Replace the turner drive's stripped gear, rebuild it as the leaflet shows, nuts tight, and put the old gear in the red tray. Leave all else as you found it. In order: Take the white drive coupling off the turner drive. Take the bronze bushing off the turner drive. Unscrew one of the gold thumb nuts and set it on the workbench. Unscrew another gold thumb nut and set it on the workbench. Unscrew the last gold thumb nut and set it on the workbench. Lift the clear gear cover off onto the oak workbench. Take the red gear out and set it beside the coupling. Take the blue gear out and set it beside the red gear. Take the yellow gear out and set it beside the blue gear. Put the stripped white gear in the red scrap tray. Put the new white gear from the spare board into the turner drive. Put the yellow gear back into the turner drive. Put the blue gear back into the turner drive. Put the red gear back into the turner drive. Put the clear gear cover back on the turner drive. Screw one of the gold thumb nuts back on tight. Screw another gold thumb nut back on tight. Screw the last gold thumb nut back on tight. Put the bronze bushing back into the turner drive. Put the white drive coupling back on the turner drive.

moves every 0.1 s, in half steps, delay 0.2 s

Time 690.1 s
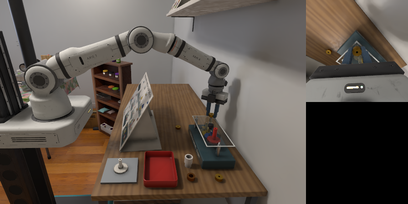C523 R574606448500600500589500454026e487515435

R501500497500380500500
R501500497502380499500
R501500497502386499500
R501496497499428498500
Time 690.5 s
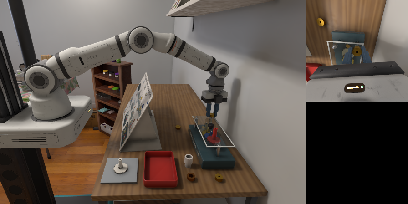C523 R574606447500600500596500528026e488515435

R502492499499472498500
hold
hold
hold
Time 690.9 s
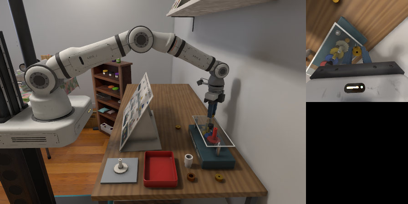C523 R574606447500600500567500574026e487515435

hold
R491486505500514500500
R482474513500532500500
R463470528500562500500
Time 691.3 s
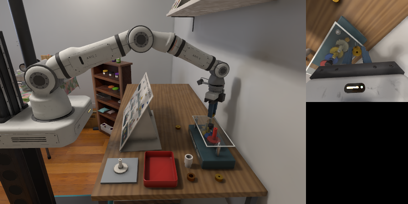C523 R574605448500600500570500571026e487514435

R448476542498590501500
R437484550498606501500
R434490554498614501500
R434496554501618502500
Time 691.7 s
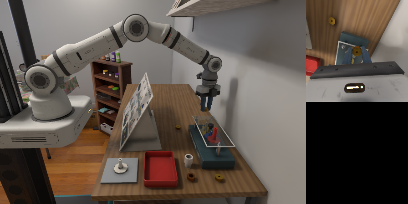C523 R564600455501600500598500521026e481502439

R433500552501618502500
R435508551501616502500
R437518550498614501500
R442536547498606501500
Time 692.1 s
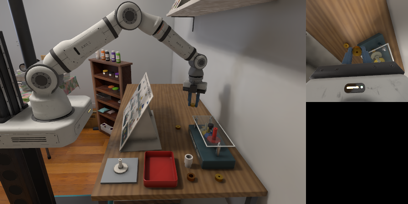C523 R552600465500600500586500449026e475495443

R448550542500594500500
R459564533500576500500
R467572523500558500500
R478578517501540502500
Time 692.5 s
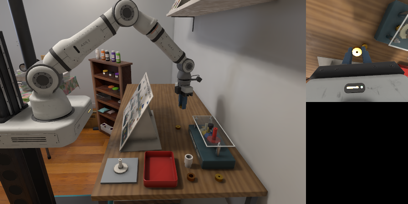C523 R540610476500600500525499403026e472493450

R486578512500528500500
R492574507500516500500
R495564503502508499500
R498544501
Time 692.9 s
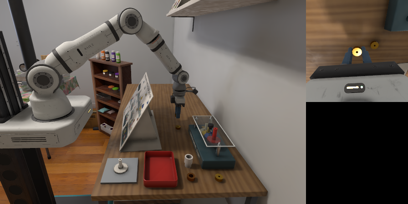C523 R537625478500600499504499400026e475499454

R500526500
R500510500
hold
hold
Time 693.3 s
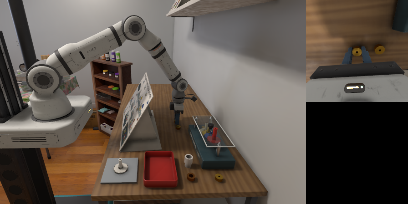C523 R536633479500600500502500400026e478505455

hold
hold
R497502499
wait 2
R500504500498500501510
hold
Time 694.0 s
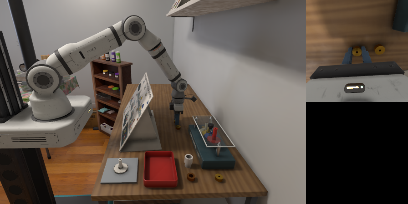C523 R536633479500600500502500400026e478505455

hold
R500502500
hold
hold
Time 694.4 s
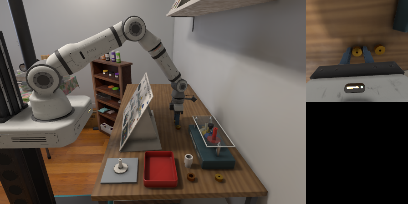C523 R536634479500600500502500400036e478506455

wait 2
R500478500
R500452500
R501420497
R504400491
